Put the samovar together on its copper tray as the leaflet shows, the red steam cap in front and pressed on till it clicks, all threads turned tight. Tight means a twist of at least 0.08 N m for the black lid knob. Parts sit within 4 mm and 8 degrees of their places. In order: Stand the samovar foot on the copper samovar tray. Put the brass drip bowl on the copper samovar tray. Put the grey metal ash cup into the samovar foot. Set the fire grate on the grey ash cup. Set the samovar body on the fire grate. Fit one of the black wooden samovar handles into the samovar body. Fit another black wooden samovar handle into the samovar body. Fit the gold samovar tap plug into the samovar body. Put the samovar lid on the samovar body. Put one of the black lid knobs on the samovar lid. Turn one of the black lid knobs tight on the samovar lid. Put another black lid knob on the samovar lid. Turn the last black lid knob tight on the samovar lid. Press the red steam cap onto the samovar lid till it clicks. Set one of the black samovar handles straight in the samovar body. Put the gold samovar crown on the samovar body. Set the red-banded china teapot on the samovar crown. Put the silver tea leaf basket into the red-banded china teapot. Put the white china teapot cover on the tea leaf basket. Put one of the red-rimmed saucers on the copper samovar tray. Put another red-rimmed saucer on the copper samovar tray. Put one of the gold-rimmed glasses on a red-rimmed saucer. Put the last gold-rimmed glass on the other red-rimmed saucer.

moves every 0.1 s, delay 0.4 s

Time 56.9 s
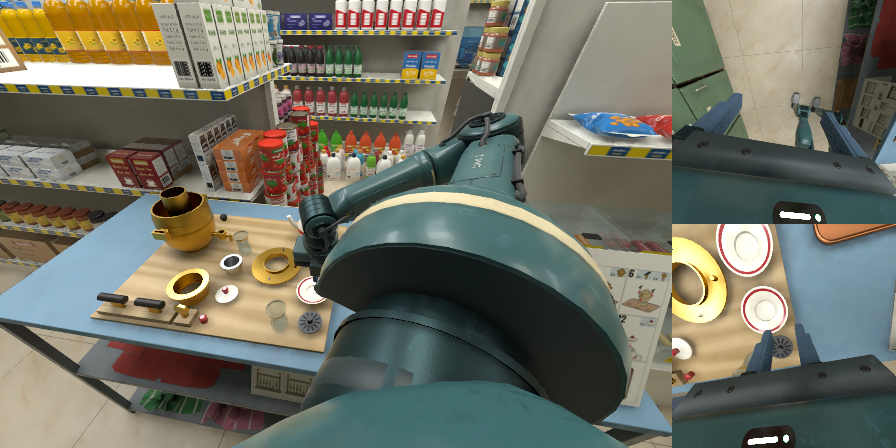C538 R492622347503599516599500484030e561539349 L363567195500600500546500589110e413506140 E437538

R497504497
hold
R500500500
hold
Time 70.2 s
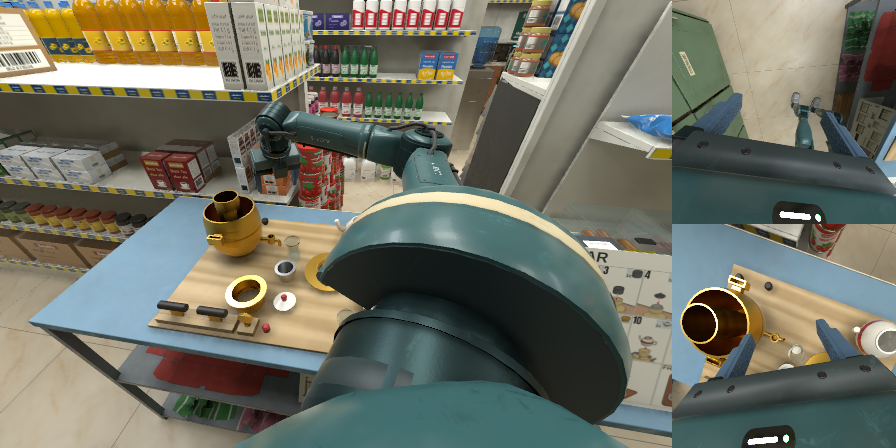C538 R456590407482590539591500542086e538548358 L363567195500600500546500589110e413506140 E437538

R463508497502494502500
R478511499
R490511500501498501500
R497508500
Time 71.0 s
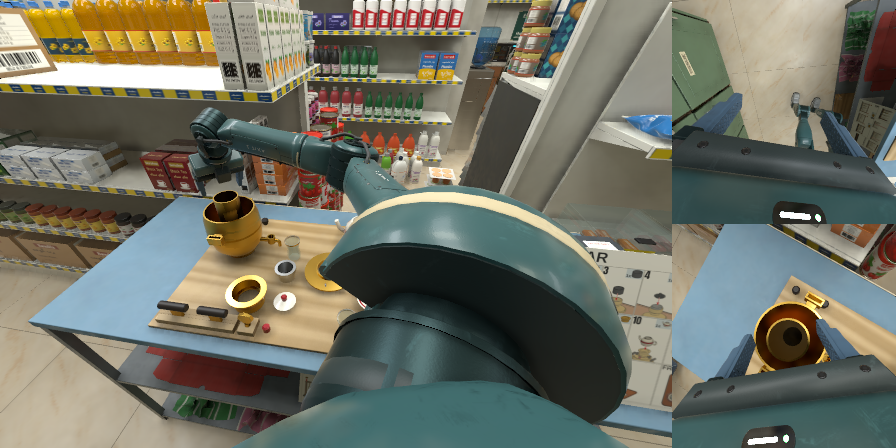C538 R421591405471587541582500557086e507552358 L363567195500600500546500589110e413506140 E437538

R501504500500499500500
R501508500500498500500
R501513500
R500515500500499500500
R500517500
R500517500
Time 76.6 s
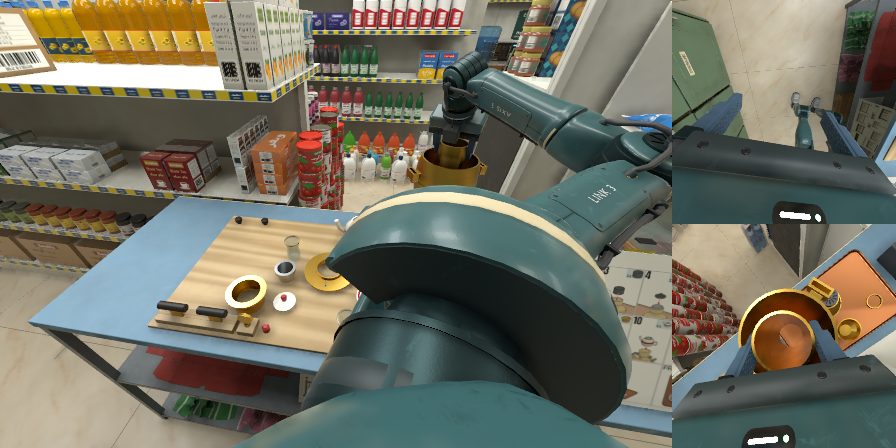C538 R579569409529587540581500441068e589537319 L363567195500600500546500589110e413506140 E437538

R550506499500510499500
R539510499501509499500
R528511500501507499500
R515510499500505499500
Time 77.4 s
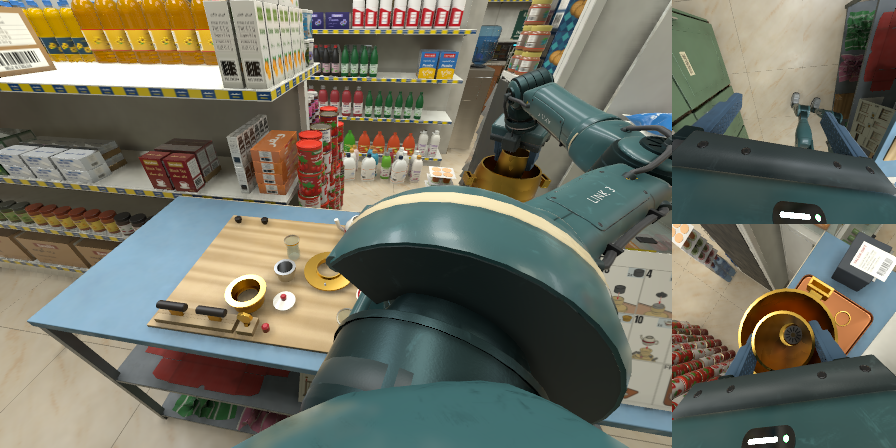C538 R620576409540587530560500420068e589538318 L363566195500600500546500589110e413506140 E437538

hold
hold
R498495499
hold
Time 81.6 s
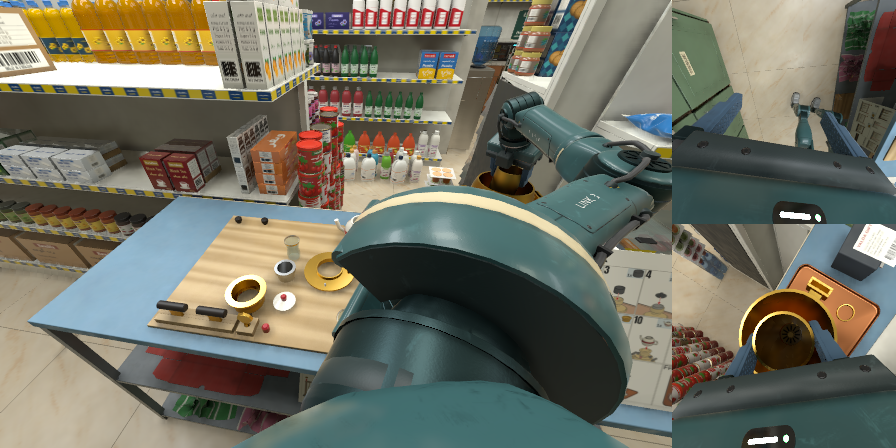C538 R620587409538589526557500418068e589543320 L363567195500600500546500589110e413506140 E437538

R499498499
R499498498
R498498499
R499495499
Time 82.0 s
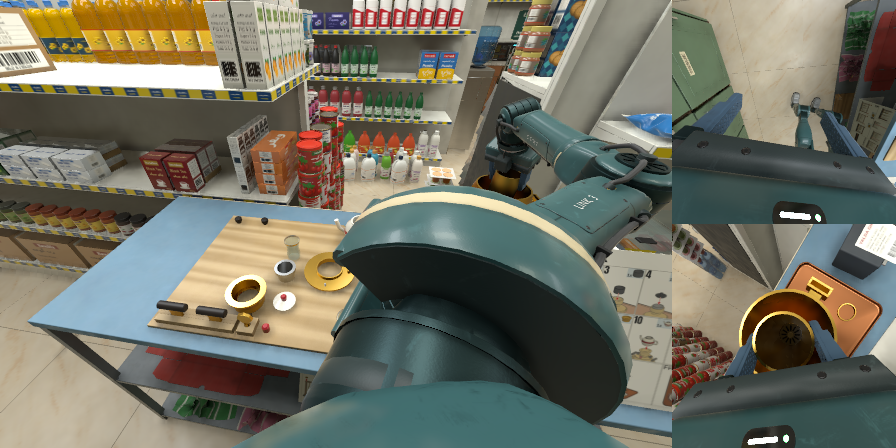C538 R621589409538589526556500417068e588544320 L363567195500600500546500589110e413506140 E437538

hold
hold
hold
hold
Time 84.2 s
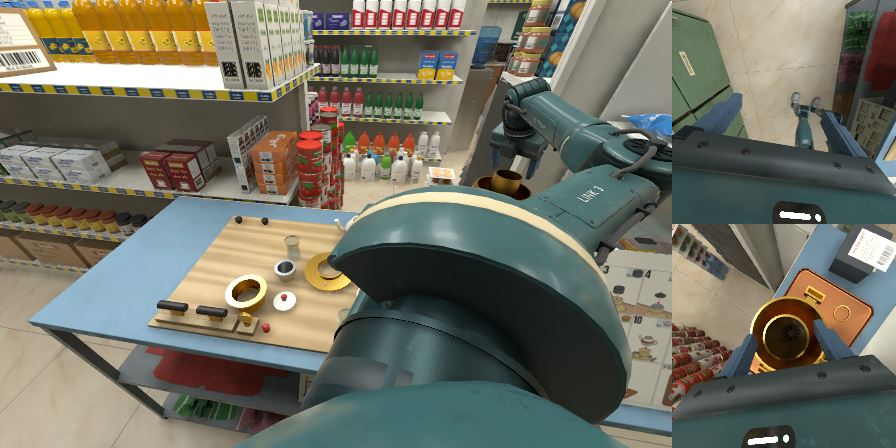C538 R620579409538589526557500418082e588540321 L363567195500600500546500589110e413506140 E437538

R438513481498493502500
R440515480498494502500
R439516481498494502500e500507501
R439516481498494502500e498509506
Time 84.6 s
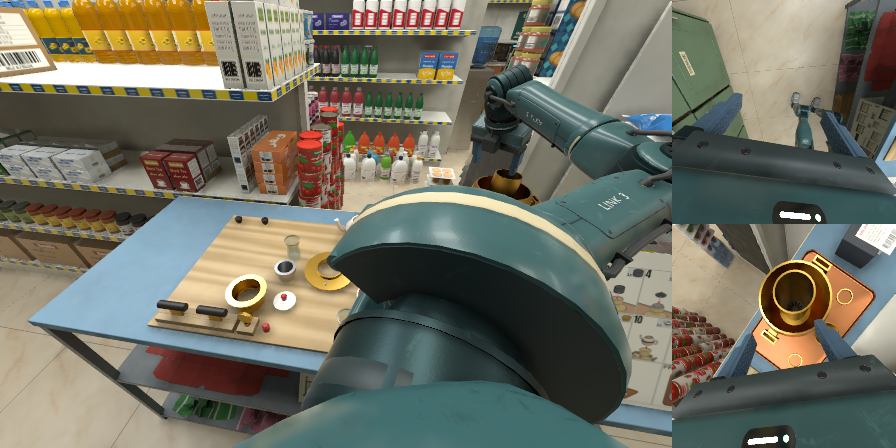C538 R600575402534590528563500423082e591538315 L363567195500600500546500589110e413506140 E437538

R439516481498494503500
R438516481497493502500
R438516481497493502500
R440516481498493502500
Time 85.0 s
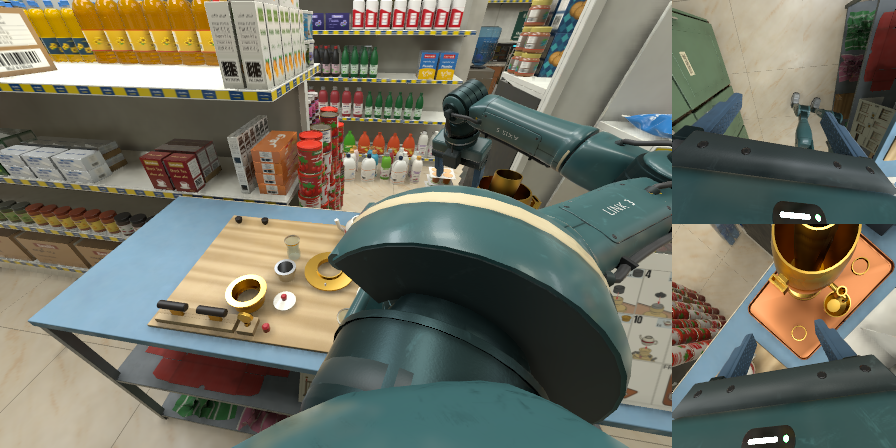C538 R574581394530591529570500429082e593540312 L363567195500600500546500589110e413506140 E437538

R440515481498494502500e485503526
R439515481498494502500e481506531
R439515481498493502500
R441515481498493502500
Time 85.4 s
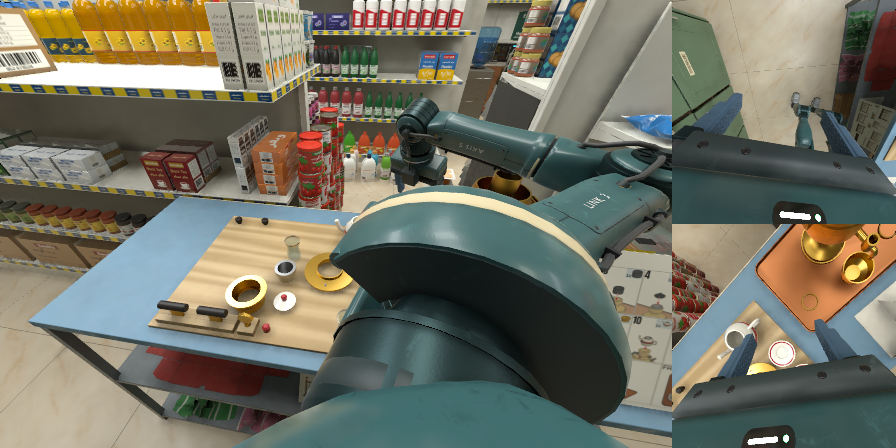C538 R549588386525592529577500436082e590541318 L363567195500600500546500589110e413506140 E437538

R441515481498494502500
R439515481498494501500
R440515481498493501500
R440515480498493502500
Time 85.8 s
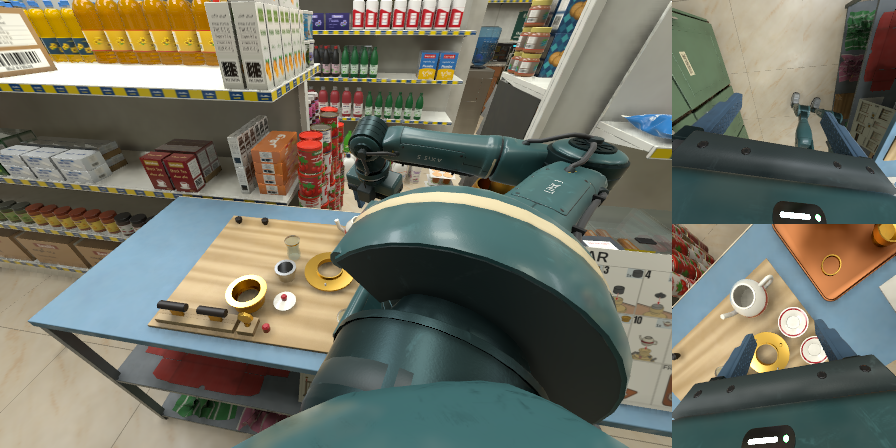C538 R526593379521593529582500442082e582542330 L363567195500600500546500589110e413506140 E437538

R441514480497493502500
R439514480497493501500
R439514481498494501500
R439515481498494502500
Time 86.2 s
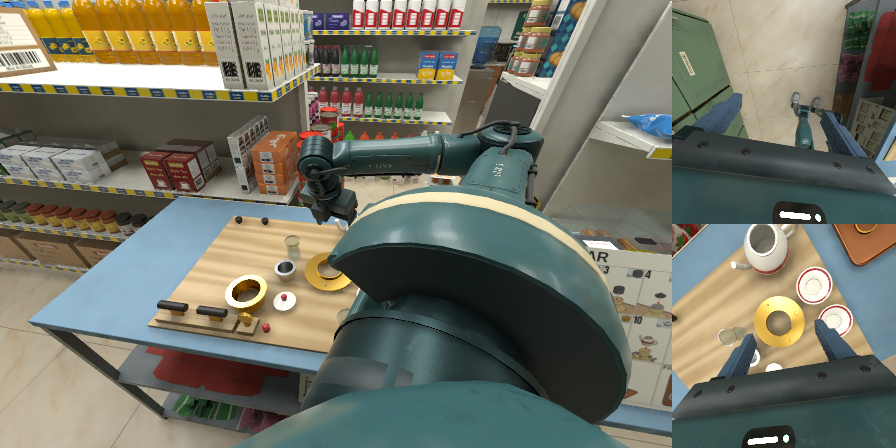C538 R498601370517594528587499451082e566542346 L363567195500600500546500589110e413506140 E437538

R440515481498493502500e442503511
R441514481498493501500
R440513481498493501500
R441515480498494501500
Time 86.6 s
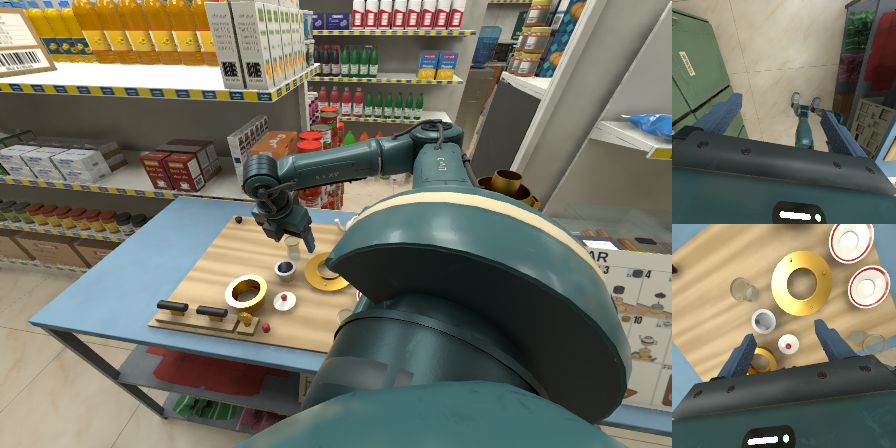C538 R473607362513596526591499459082e543545357 L363567195500600500546500589110e413506140 E437538

R440515480498494501500
R441515481498493502500
R441515481498493502500
R444516482498494501500
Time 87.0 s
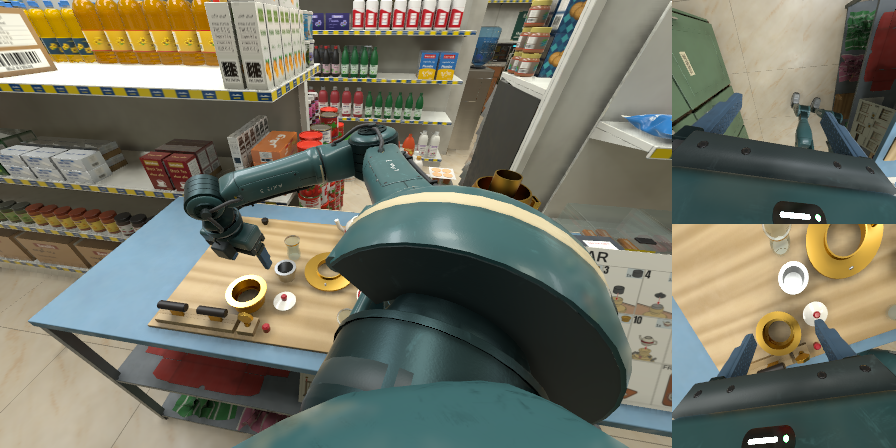C538 R447613354509597524595499468082e517547360 L363567195500600500546500589110e413506140 E437538

R447516483498494501500
R456515486499495501500
R467514490499496501500
R479511494499497501500
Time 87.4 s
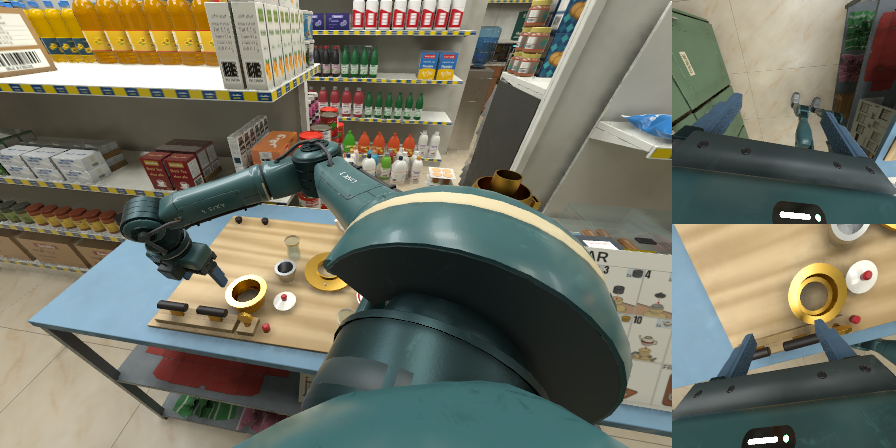C538 R422620346506597522597499477082e493551354 L363567195500600500546500589110e413506140 E437538

R489509497
R496505500
hold
hold
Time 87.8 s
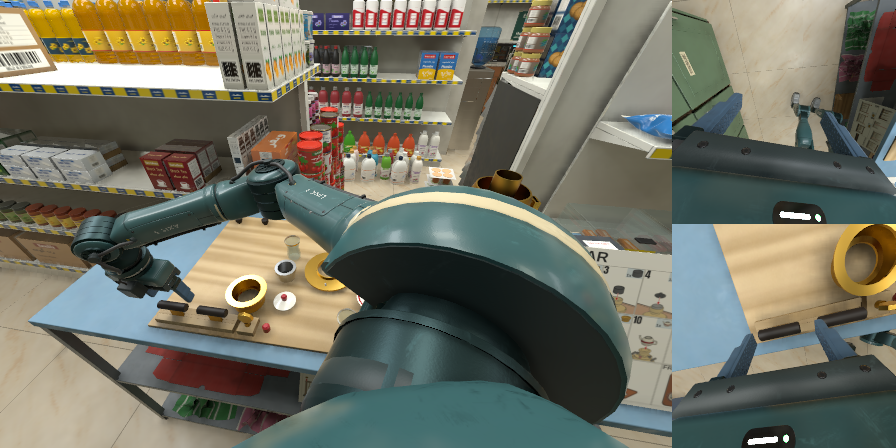C538 R405626341504598520599499484082e476556344 L363567195500600500546500589110e413506140 E437538

R500500500
hold
hold
hold
hold
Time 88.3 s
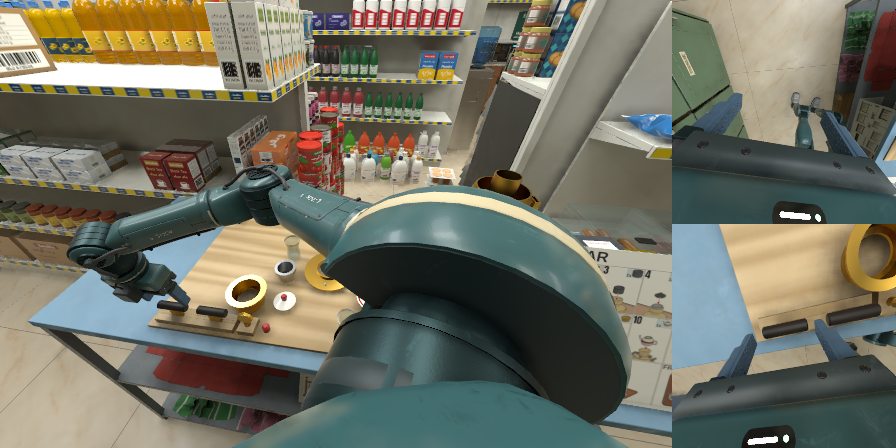C538 R403628340503598520599500484082e473557342 L363567195500600500546500589110e413506140 E437538

R500501501
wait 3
R501504500500499500500
R501508501
R501512501
R500513500
R500513500
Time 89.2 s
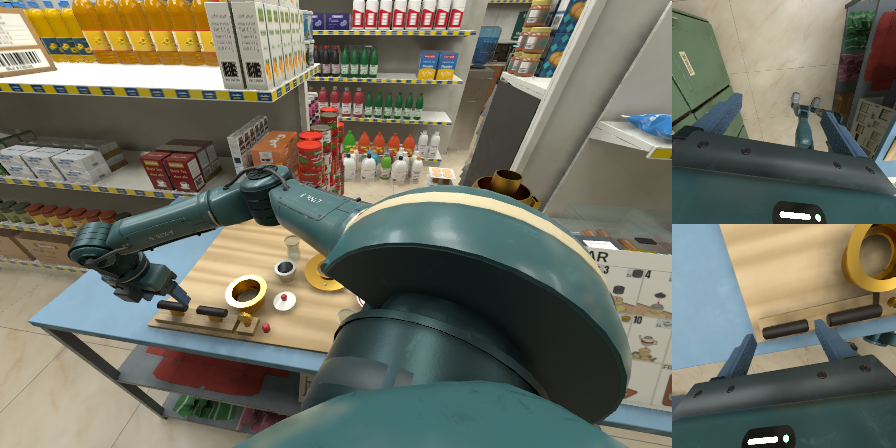C538 R403628340504598520599500484082e473557342 L363567195500600500546500589110e413506140 E437538

R500512500
R500509500
R500506500500500500482
hold
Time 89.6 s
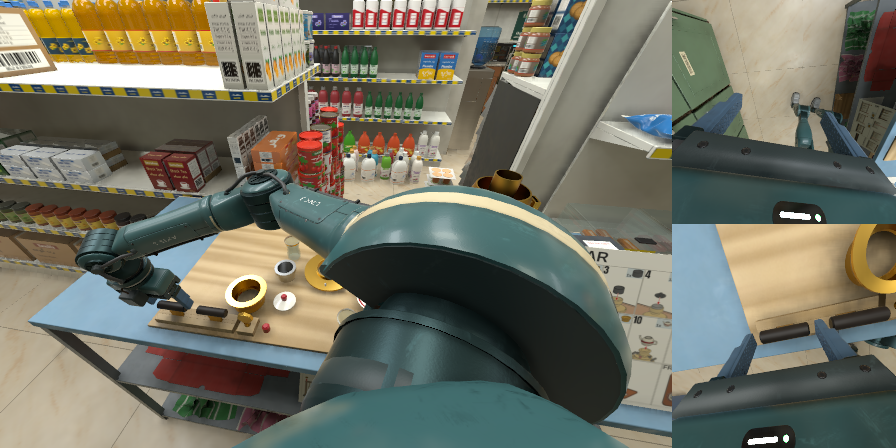C538 R404632341503598520599500485082e473559341 L363567195500600500546500589110e413506140 E437538

hold
hold
R500499500
R500496500500500500493
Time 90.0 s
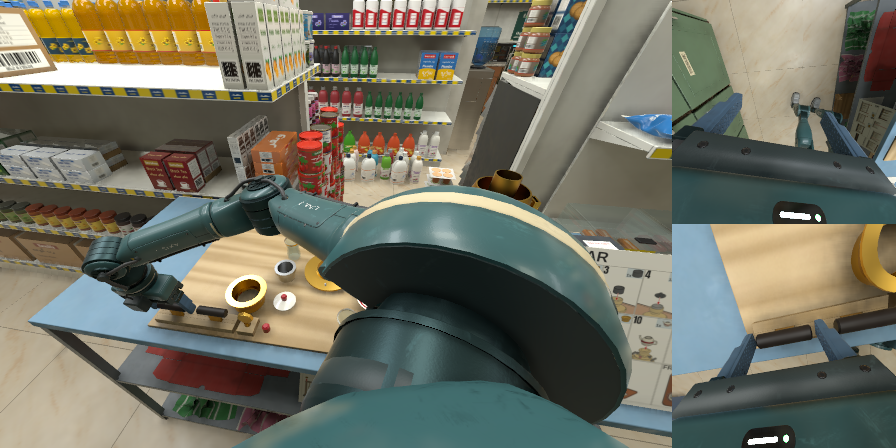C538 R404636341503598520599500485080e473561340 L363567195500600500546500589110e413506140 E437538

R500491500
R500484500
R501479501500501500504
R510474506500504500500
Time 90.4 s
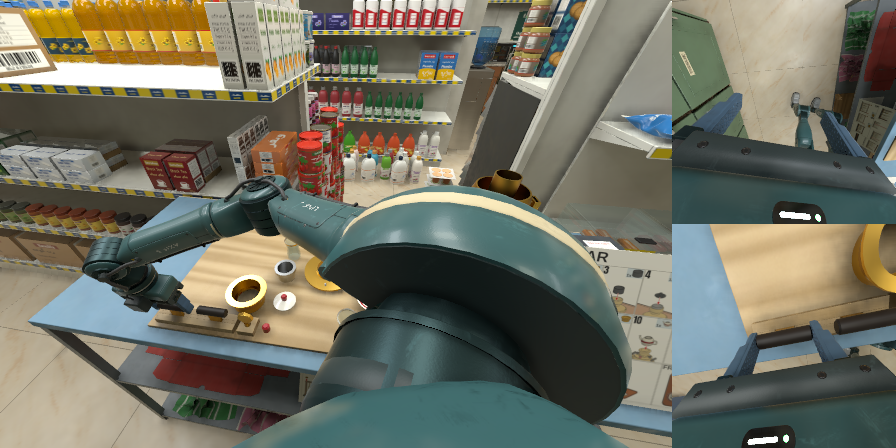C538 R404636341503598520599500485069e473561340 L363567195500600500546500589110e413506140 E437538

R522472512500508500500
R538476521500511500500e535483526
R550482527500513499500
R556488531500514499500
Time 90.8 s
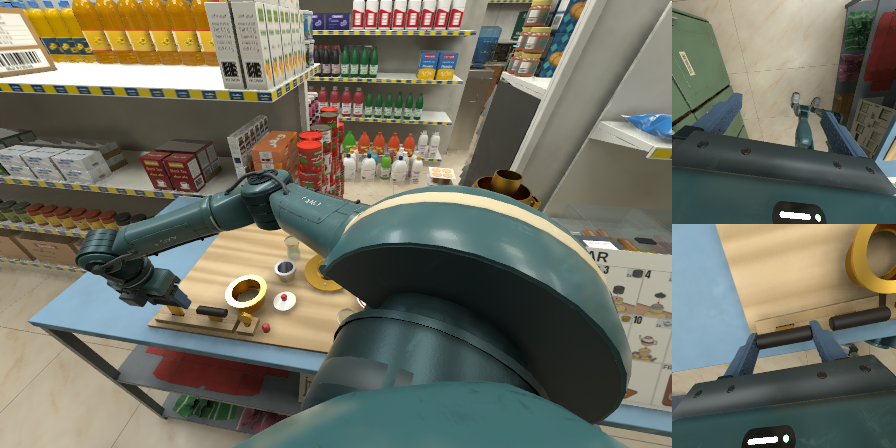C538 R404630341503598520599500485069e474559342 L363567195500600500546500589110e413506140 E437538

R558492531500514499500
R558494531500514500500
R559495531500514500500
R559495531500514499500
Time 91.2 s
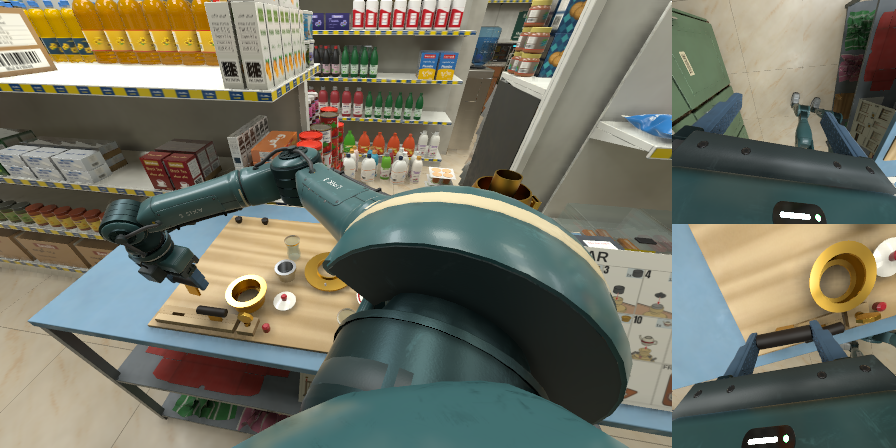C538 R418620349506598520596500471069e487552351 L363567195500600500546500589110e413506140 E437538

R558494530499514499500
R559493528500514499500
R560492526500514500500
R560491525500514500500
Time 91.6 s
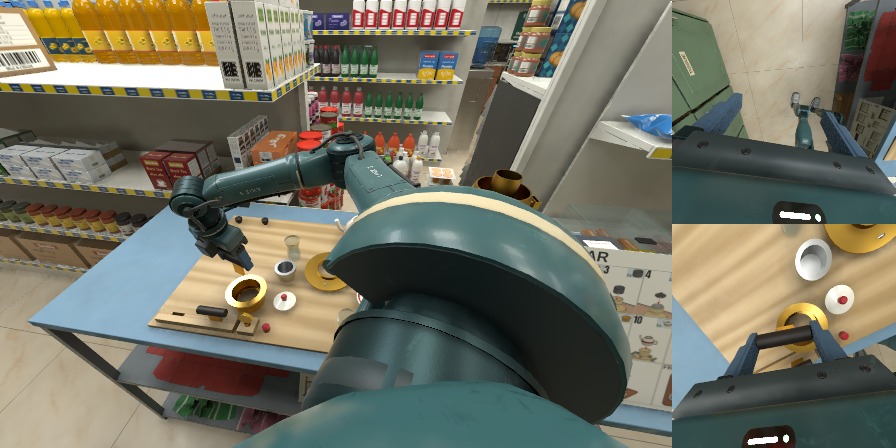C538 R443617362510598519588500452069e511550359 L363567195500600500546500589110e413506140 E437538

R559489524500514500500
R561488523500514499500
R560487521500514499500
R561485520500514499500
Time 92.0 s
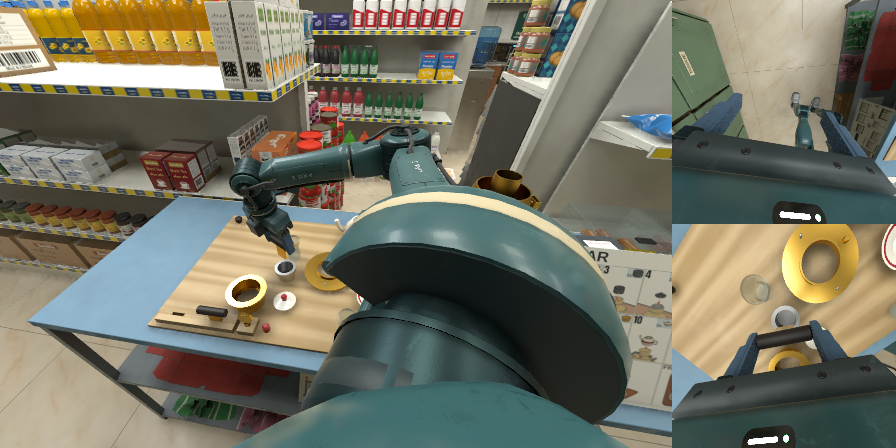C538 R468614373514598516576500435069e534547359 L363567195500600500546500589110e413506140 E437538

R561484518500514500500
R563484518500514500500e538497477
R562483518500514500500e533500476
R561483517500514499500
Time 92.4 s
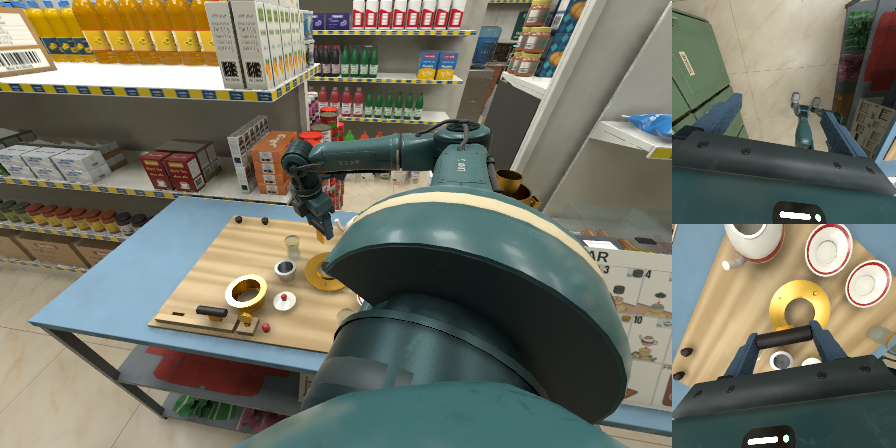C538 R494609383517598512561500420069e554543352 L363567195500600500546500589110e413506140 E437538

R561484517500514499500
R562484517500515499500
R562483517500515500500
R560483517500514500500e511499488
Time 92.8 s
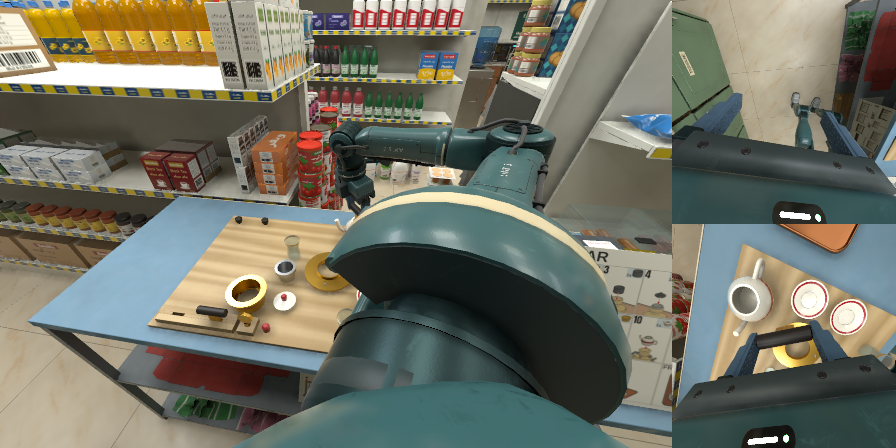C538 R519602390518598509543500410069e570541342 L363567195500600500546500589110e413506140 E437538

R560483517501514499500e508501491
R561484517501514499500e504501496
R561484517500514500500
R559486517500513500500
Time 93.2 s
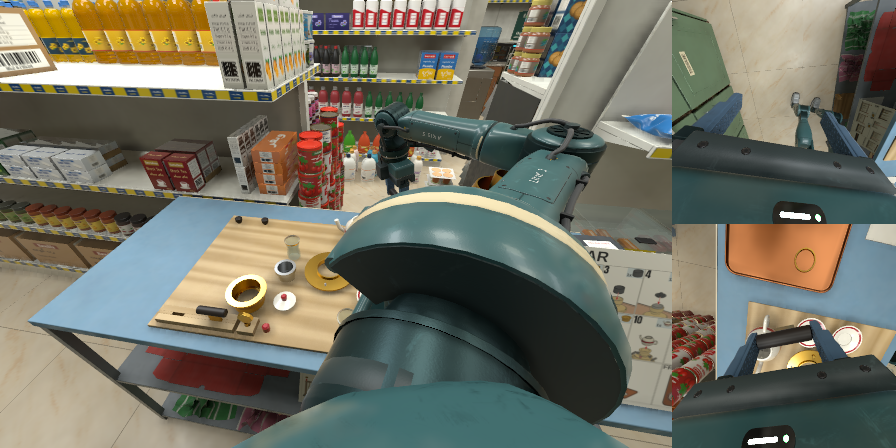C538 R546595397520598504523499403069e578540335 L363567195500600500546500589110e413506140 E437538

R555488516501512499500
R547491514501510499500
R538495512500509499500
R525500509500506499500
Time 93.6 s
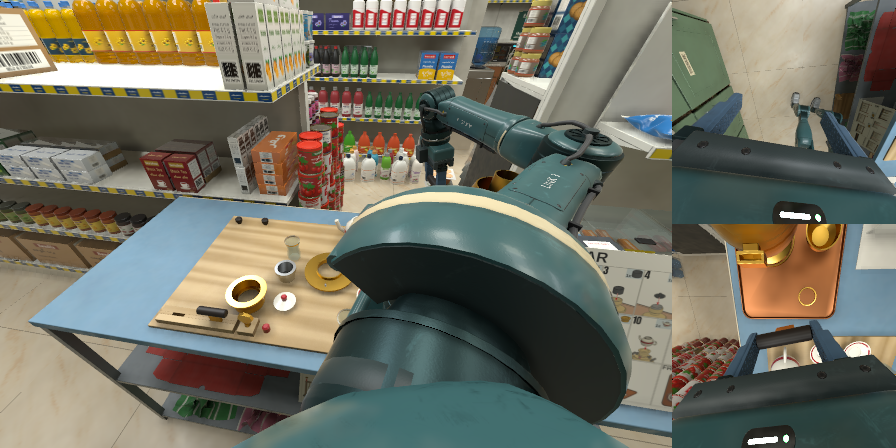C538 R571589405520598500503500400069e580540332 L363567195500600500546500589110e413506140 E437538

R513503505501503499500
R505503502
R501501501
hold
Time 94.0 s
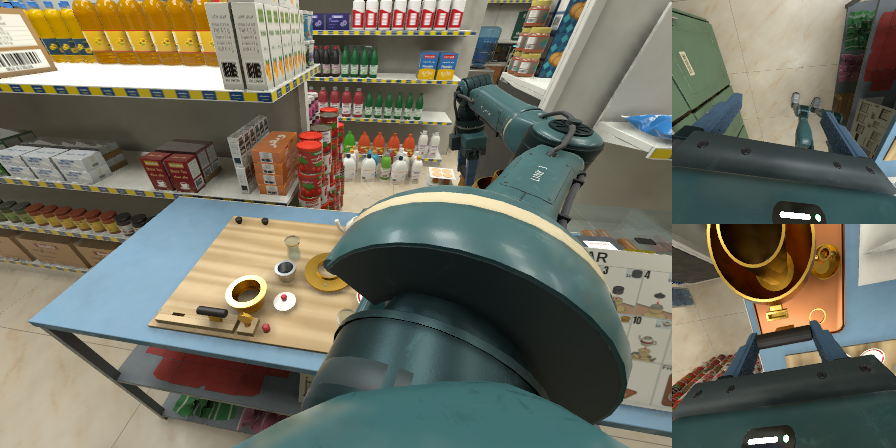C538 R592585410520598497486500401069e575538337 L363567195500600500546500589110e413506140 E437538

hold
hold
hold
R500502501499501500500
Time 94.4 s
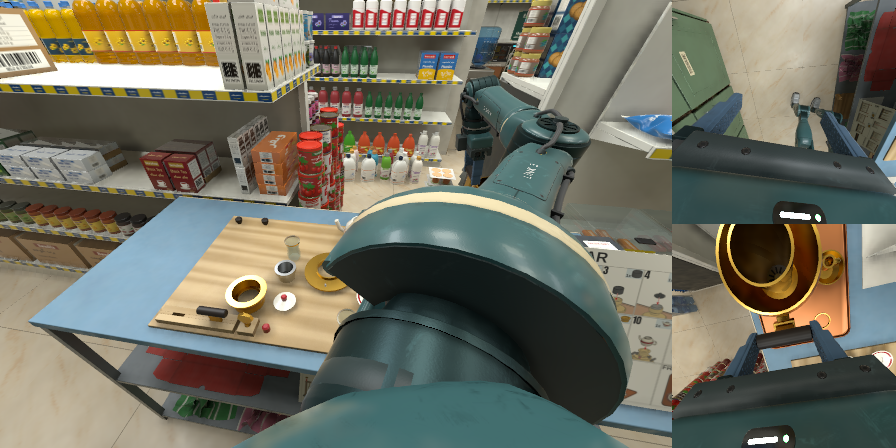C538 R596586411521598497484501401069e574538339 L363567195500600500546500589110e413506140 E437538

R500504502
R500506502
R500506502
R499505501
R499505501
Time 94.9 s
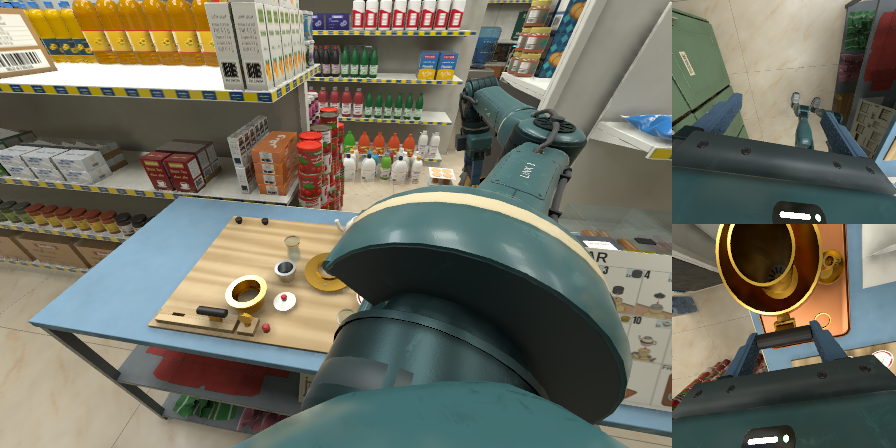C538 R596586412521598497483500401069e573538339 L363567195500600500546500589110e413506140 E437538

R500505500
R500506500
R500506500
R500506500
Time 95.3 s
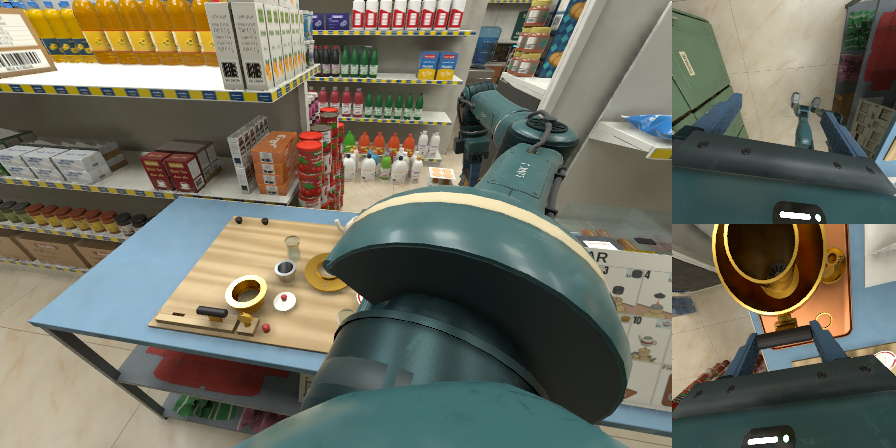C538 R596589412521598496483500401069e572539340 L363567195500600500546500589110e413506140 E437538

R500505500
R500505500
R500505500
R500505500
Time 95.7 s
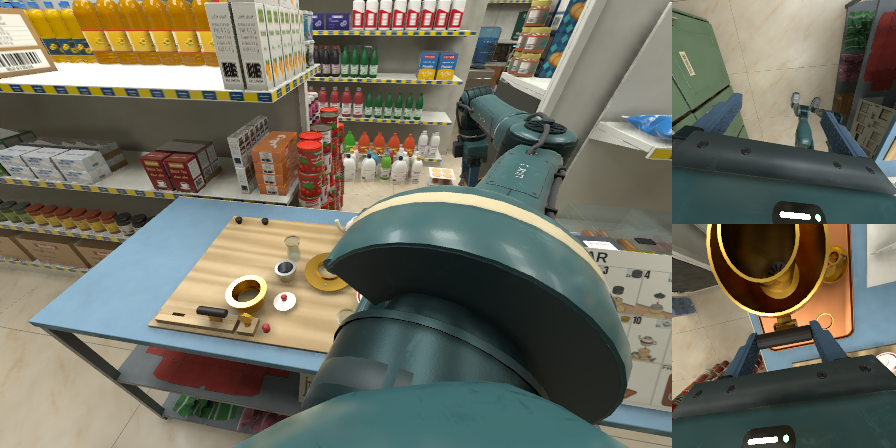C538 R596591412521598496483500401069e572540340 L363567195500600500546500589110e413506140 E437538

R500505500
R500504500
hold
R500501500
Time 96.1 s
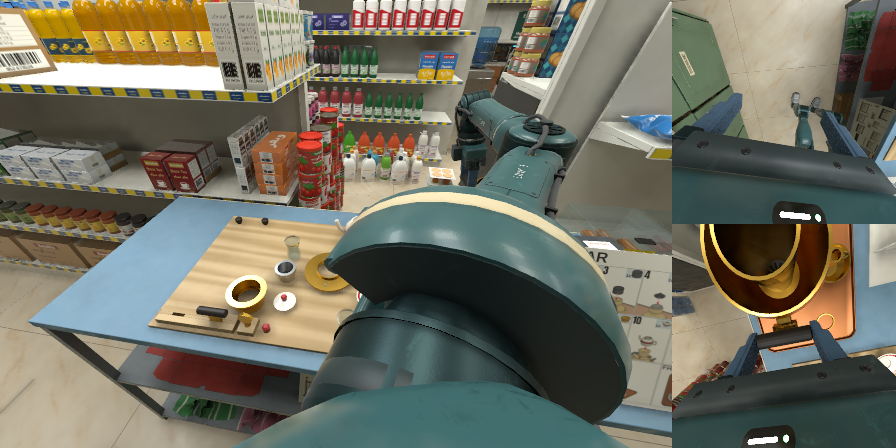C538 R596594412521598496483500401069e573540340 L363567195500600500546500589110e413506140 E437538

R500500500
hold
hold
hold
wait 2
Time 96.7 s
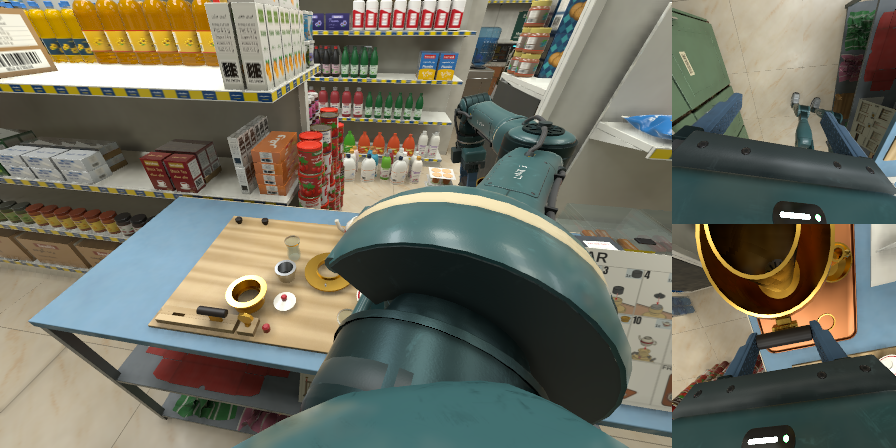C538 R596595412521598496483500401069e573541340 L363567195500600500546500589110e413506140 E437538

R500500500500500500510
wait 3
R500498501
R500494501
R500488500
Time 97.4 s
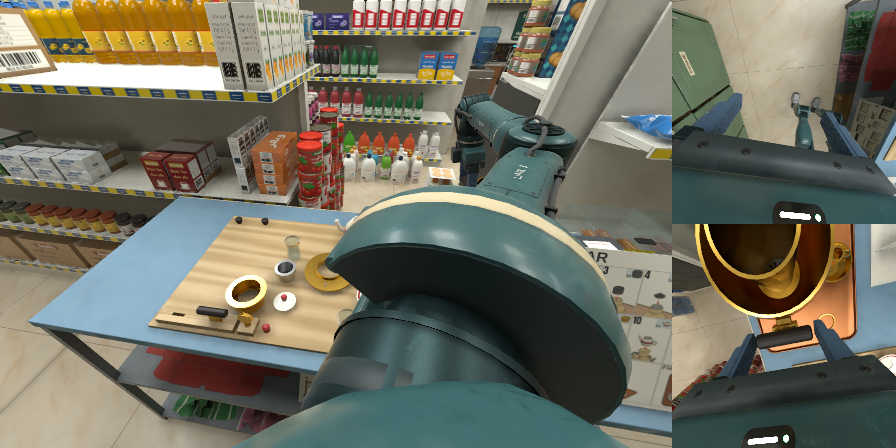C538 R596595412521598496483500401079e573541340 L363567195500600500546500589110e413506140 E437538

R500481500
R491482496500497500503
R475489489500493500500
R461499482500489500500
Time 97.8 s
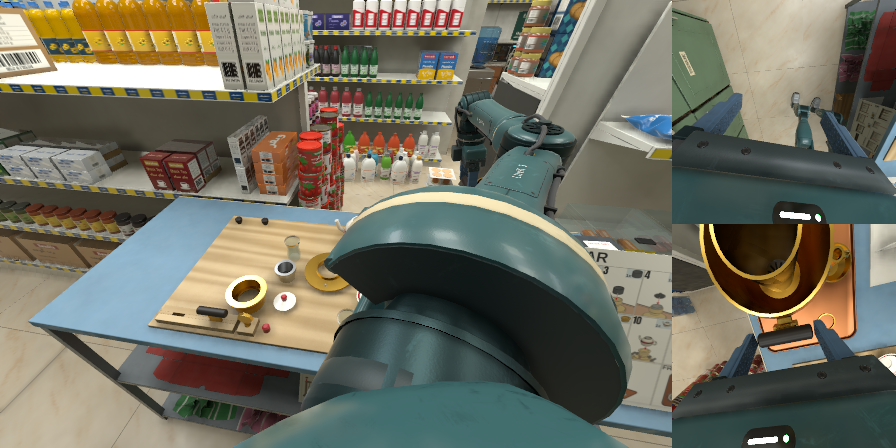C538 R596593412521598496483500401079e572540340 L363567195500600500546500589110e413506140 E437538

R451506477499487500500e520501478
R445510475499485500500e516505481
R444512474500485501500
R444513474500485501500
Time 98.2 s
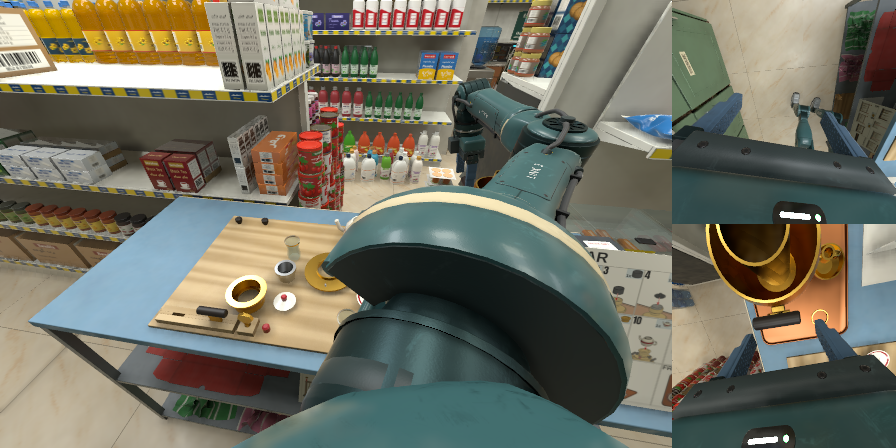C538 R589587410521598498490500401082e576538337 L363567195500600500546500589110e413506140 E437538

R444514474499485501500
R443514474499485501500
R443514474499485500500e495504507
R443514474499485500500e492506511
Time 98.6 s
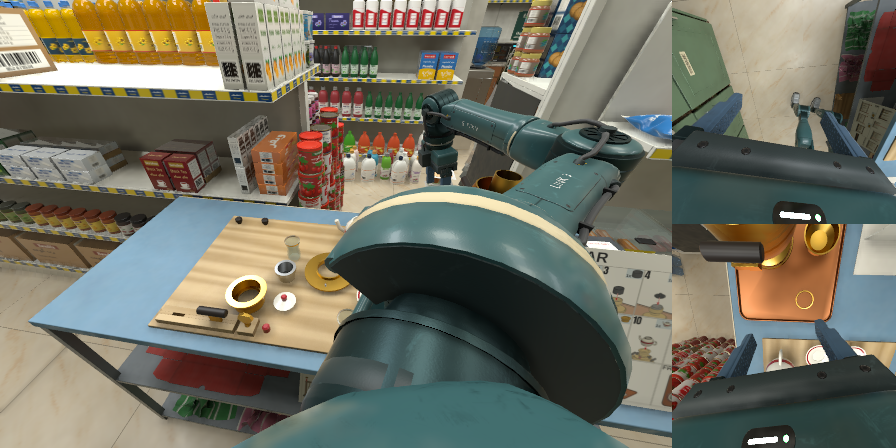C538 R567592399521598502511500401082e583539329 L363567195500600500546500589110e413506140 E437538

R443513475500485501500
R444513475500485501500
R444514475499485500500
R444513475499485500500
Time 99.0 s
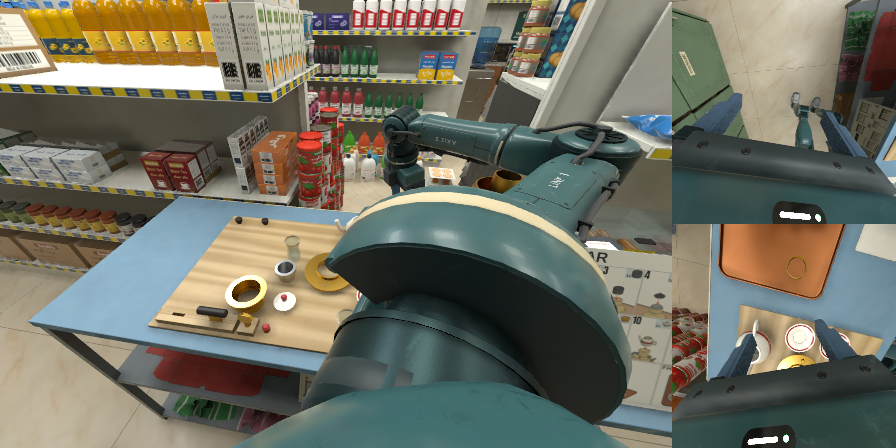C538 R543597388521598506532499405082e583539329 L363567195500600500546500589110e413506140 E437538

R444513475499485501500
R444513474500484501500
R444513474500485501500
R445513475500485500500
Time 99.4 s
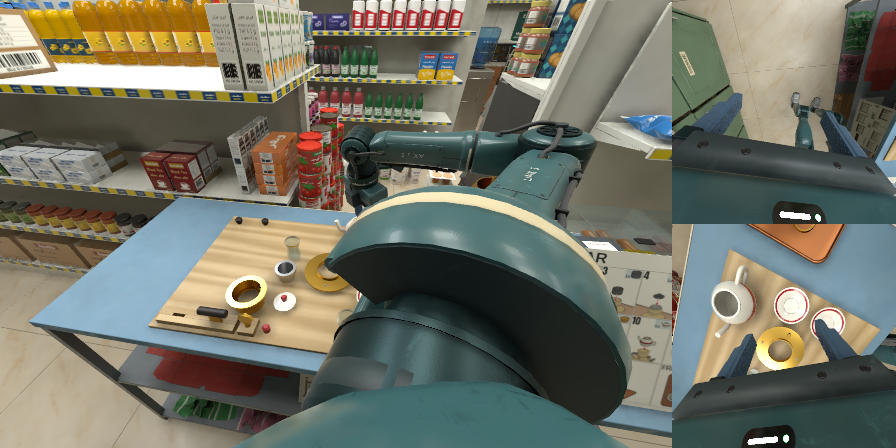C538 R522602379519598510550499413082e576540337 L363568195500600500546500589110e413506140 E437538

R443513474499485500500
R444512475500485500500
R444513475500485501500
R444513475500485501500
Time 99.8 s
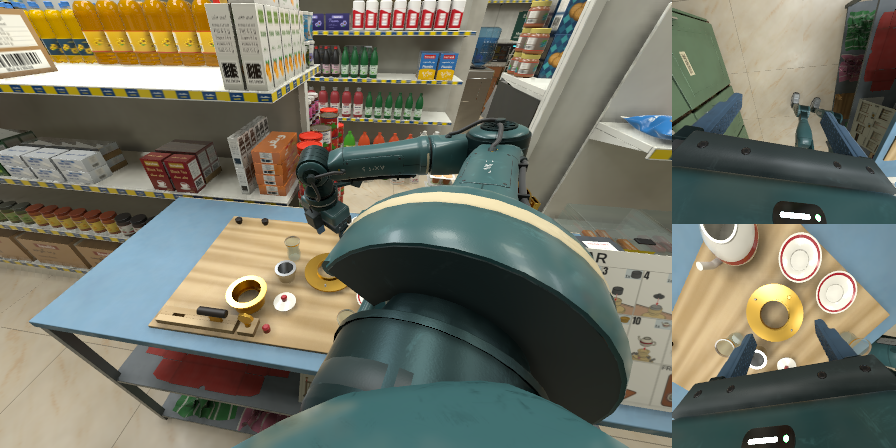C538 R496609367516598514570499428082e563542348 L363568195500600500546500589110e413506140 E437538

R445512475500485501500e445509509
R443513474500485500500e441508505
R444513475500485500500e441508500
R446514475499485500500
